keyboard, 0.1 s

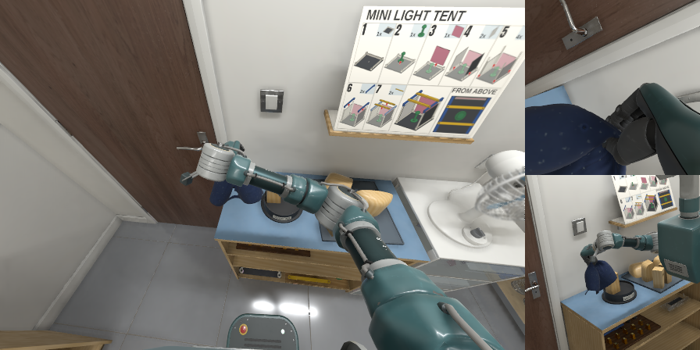R -91 442 435, 33 90 29, -33 -18 93, 0, tips 17 35 122, 22 49 125, 5 44 124, -12 49 119, -28 87 110. Base. Camera 708, 0 75 66, 100 0 0

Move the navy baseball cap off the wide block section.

> a7 f12
